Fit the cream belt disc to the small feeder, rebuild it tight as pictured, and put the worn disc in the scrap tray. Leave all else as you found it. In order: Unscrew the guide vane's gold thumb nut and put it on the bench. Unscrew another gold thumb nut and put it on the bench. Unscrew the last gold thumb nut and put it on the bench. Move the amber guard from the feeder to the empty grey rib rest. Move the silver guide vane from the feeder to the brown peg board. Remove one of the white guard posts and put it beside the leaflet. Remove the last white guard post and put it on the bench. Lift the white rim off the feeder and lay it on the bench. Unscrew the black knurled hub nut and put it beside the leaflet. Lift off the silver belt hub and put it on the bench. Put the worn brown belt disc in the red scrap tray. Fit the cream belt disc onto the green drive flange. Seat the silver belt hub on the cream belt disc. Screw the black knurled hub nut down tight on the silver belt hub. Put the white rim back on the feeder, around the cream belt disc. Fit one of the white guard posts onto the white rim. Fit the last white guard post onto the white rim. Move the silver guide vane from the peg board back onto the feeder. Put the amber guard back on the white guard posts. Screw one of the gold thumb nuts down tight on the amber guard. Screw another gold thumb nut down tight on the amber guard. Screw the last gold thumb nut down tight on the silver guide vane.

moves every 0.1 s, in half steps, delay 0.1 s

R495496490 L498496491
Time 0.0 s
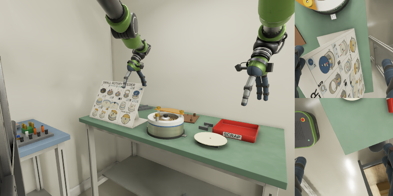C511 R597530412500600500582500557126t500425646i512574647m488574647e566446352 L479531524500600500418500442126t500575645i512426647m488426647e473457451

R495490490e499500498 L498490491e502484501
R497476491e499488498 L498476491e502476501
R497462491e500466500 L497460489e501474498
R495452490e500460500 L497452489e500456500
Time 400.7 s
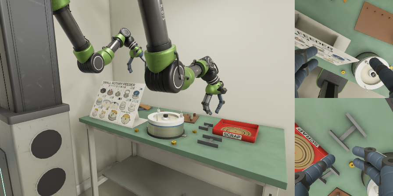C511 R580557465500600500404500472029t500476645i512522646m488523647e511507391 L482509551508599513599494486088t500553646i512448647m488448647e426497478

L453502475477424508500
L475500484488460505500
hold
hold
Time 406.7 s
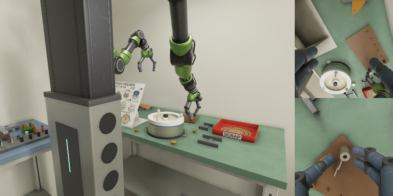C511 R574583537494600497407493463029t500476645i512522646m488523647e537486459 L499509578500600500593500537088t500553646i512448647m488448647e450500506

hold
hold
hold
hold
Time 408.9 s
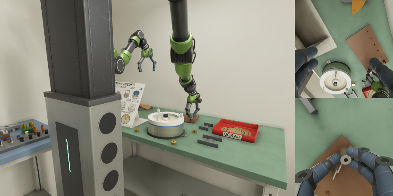C511 R574585537494600497407493463009t500486646i512513647m488513648e538485460 L499509578500600500593500537088t500553646i512448647m488448647e450500506

Rt500510497i500498499m500493498
R499494496t500511496i500497498m500493497
R499478496t500508497i500496498
R499460496i500495498m500492497
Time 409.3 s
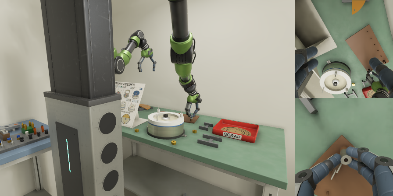C511 R574585537494600497407493463007t500488645i512512646m488512647e538485460 L499510578500600500593500537088t500553646i512448647m488448647e450500506

R499446496
R496440493
R480440477
R458440460502500501500t500508497i500494498m500491497
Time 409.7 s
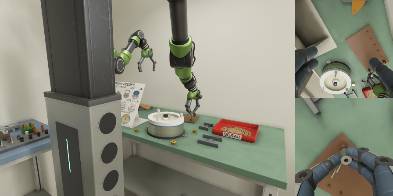C511 R574577537494600497407493463007t500488645i512512646m488512647e536490454 L499509578500600500593500537088t500553646i512448647m488448647e450500506

R430448435t500509496
R408452416502498501500t500510496i500493497m500490496
R395458404
R391460398502498501500
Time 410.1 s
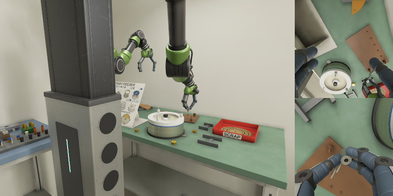C511 R565568529494600498407494463006t500489645i512512646m488512647e529501440 L500510578500600500593500537088t500553646i512448647m488448647e450500506

R389462398
R388462400
R390462400500500500500
R390462400
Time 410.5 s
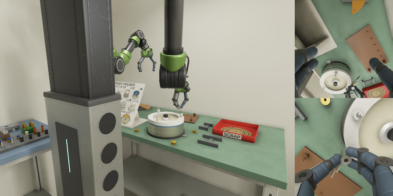C511 R546562512494600499408494462006t500489645i512512646m488512647e521509420 L499509578500600500593500537088t500553646i512448647m488448647e450500506

R390462400502500501500
R390462400
R392462401
R398466407
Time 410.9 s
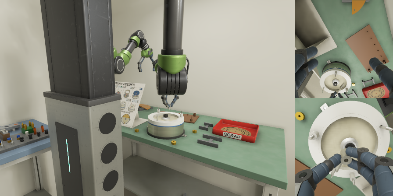C511 R528555496495600501408495462006t500489645i512512646m488512647e517512403 L499510578500600500593500537088t500553646i512448647m488448647e450500506

R417482423500500500500
R439500444
R466510469
hold
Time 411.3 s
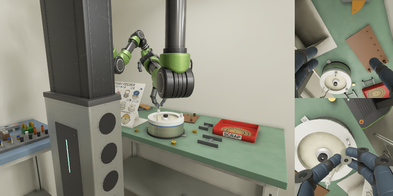C511 R514551482495600501408496462006t500489645i512512646m488512647e519512392 L499509578500600500593500537088t500553646i512448647m488448647e450500506

R495502494
hold
hold
hold
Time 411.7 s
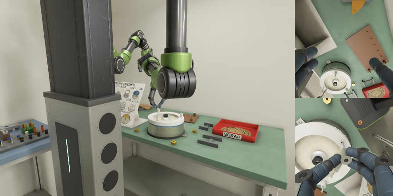C511 R512552480495600501408495462006t500489645i512512646m488512647e519512391 L500509578500600500593500537088t500553646i512448647m488448647e450500506

hold
hold
R500500500
R499502502
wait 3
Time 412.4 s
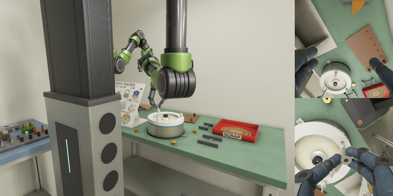C511 R512553481495600501408495462006t500489645i512512646m488512647e519512391 L500509578500600500593500537088t500553646i512448647m488448647e450500506

R501508496503492503500
R503518497507486506500
R503526497507484506500
R503526497507486506500
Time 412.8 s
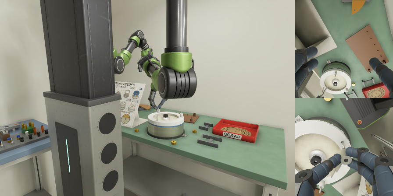C511 R512554481493600502410494458006t500489645i512512646m488512647e519512390 L499509578500600500593500537088t500553646i512448647m488448647e450500506

R503522497505490504500
R501518498t500508497i500495498
R501514498t500506498i500496499m500492497
R501512498
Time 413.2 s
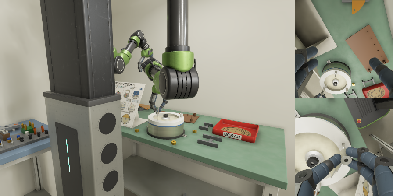C511 R512558481490599504412493453006t500488645i512512646m488512647e520511386 L500509578500600500593500537088t500553646i512448647m488448647e450500506

hold
R499504498
hold
hold
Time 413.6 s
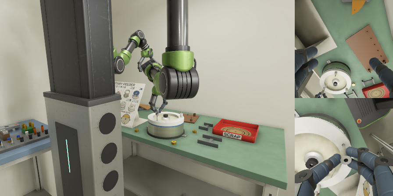C511 R512560481490599504412494453007t500488645i512512646m488512647e520511386 L500509578500600500593500537088t500553646i512448647m488448647e450500506

hold
R501512498
R501526498
R501536496
R499538496
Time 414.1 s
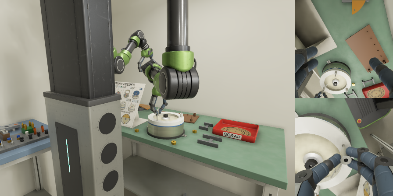C511 R512562481490599504412494453007t500488645i512512646m488512647e520511386 L499509578500600500593500537088t500553646i512448647m488448647e450500506

R499534498
R499526498
hold
R501506498
